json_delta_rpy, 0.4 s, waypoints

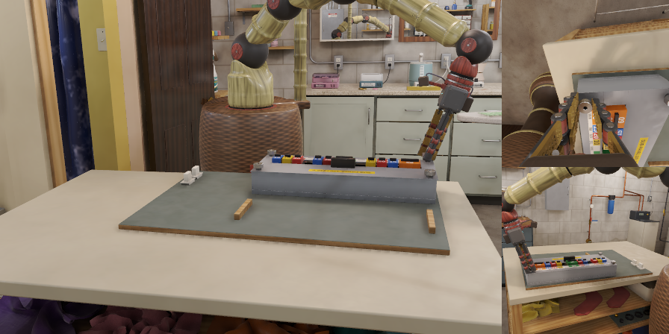R 610 387 98, -14 -29 -95, 91 -41 -1, 22. Camera 1853 -234 410, -96 12 -25, 13 99 -3

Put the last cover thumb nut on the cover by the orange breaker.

{"arm": {"position": {"x": 3.2, "y": -3.0, "z": -2.5}, "rotation": {"roll": 0.1, "pitch": -0.6, "yaw": -55.9}, "grip": 0.13}}
